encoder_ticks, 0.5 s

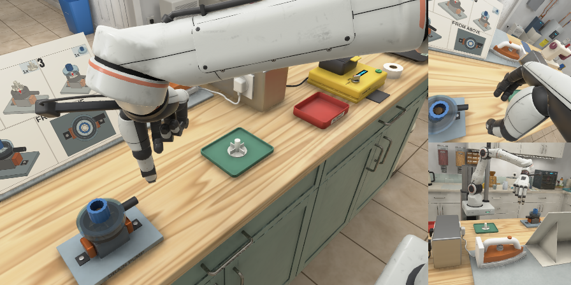R joints -37 12 92 -63 84 64, 593 242 194, 0 -1 -100, 77 -64 1, 55, tips 22 28 177, 34 103 178, 9 105 178, -14 57 94, -30 56 85. Torso joints 491. Base. Camera 176 494 617, 54 -55 -64, -72 -69 -2
1627,2187,3097,1328,3006,2778,55,22,28,177,34,103,178,9,105,178,-14,57,94,-30,56,85,491,0,0,2048

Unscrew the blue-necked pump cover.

1561,2443,2730,1204,3354,2778,50,22,31,177,34,101,178,9,102,178,-14,57,94,-29,56,85,491,0,0,2048
